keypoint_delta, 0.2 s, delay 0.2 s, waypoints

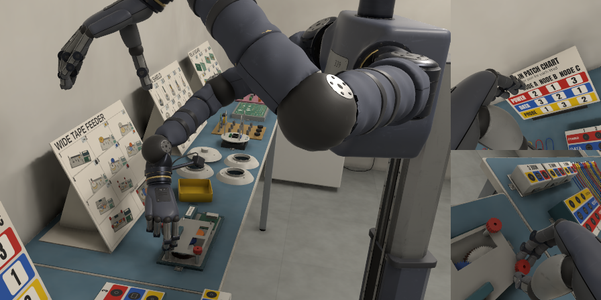R -91 648 1094, -1 100 1, 28 1 -96, 13, tips 15 34 123, 24 62 124, 6 62 125, -10 41 57, -21 41 52. L -167 196 801, 0 100 0, 99 0 10, 96, tips 15 12 123, 21 -106 124, 4 -106 125, -13 -107 122, -28 -104 102. Base. Camera 699, 3 35 94, 100 -7 0

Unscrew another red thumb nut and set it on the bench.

R500500500492500474510500522t500516494i498492498m500490496r499502499l501499500 L500500500 B501500500
